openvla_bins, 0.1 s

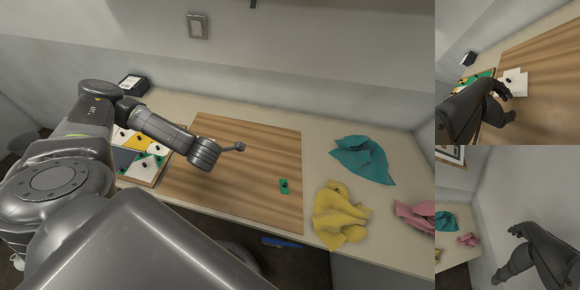R 583 9 -36, 1 61 79, 89 -36 27, 96, tips 15 -12 123, 21 106 124, 4 106 125, -13 107 122, -28 104 102. L -46 58 630, -1 61 79, 26 77 -59, 27, tips 15 -26 124, 24 -67 126, 6 -68 126, -10 -40 66, -21 -39 60. Base. Head 33 52. Camera 601, 0 -61 -79

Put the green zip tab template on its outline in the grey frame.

128 128 128 128 128 128 255 128 128 128 128 128 128 128 128 128 128 128 128 128 128 128 150 132 125 127 135 138 71 128 128 128 128 128 128 128 128 128 128 128 128 128 128 128 128 128 128 128 128
